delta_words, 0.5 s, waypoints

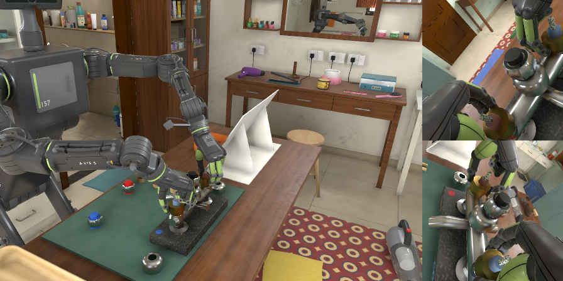R -79 534 770, 1 100 1, 85 -1 53, 35, tips 23 22 124, 24 73 126, 5 71 126, -10 40 59, -21 40 53. L 3 531 928, 0 100 0, -63 0 78, 33, tips 15 -22 124, 24 -73 125, 6 -68 124, -10 -43 56, -22 -42 51. Base. Camera 652, 1 40 92, 100 -3 0

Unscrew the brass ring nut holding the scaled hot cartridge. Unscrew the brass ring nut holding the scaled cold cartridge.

R right 1 away 1 ccw 6 close 15t488534488i498481495m500482493r499502497l500502498 L left 4 down 1 near 2 cw 1 close 15t502467488i497524492m500513495r500500500l501501500
